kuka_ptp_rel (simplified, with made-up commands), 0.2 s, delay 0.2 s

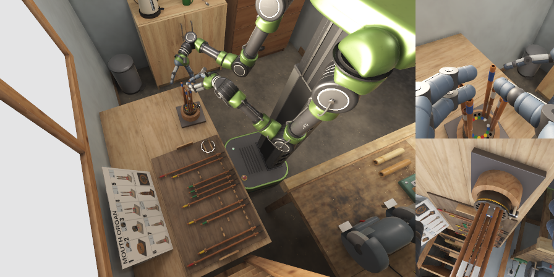R joints 49 6 92 72 -92 134, 464 -378 936, 18 66 -73, -90 -18 -39, 126, tips 0 -75 146, 12 74 147, -12 74 147. L joints -50 -1 118 32 -52 77, 440 -222 1086, 76 -50 -42, -55 -84 0, 18, tips 0 18 145, 12 -16 147, -12 -17 147. Torso joints 693. Base. Camera 559 502 1911, -12 -43 -90, -96 28 0

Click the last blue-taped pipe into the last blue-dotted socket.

R: PTP_REL {A1 -0.01, A2 0.06, A3 -0.11, A4 -0.01, A5 0.02, A6 -0.02}
L: PTP_REL {A1 0.04, A2 -0.24, A3 -1.17, A4 0.69, A5 1.15, A6 -1.04}
L: GRIP(17.7)
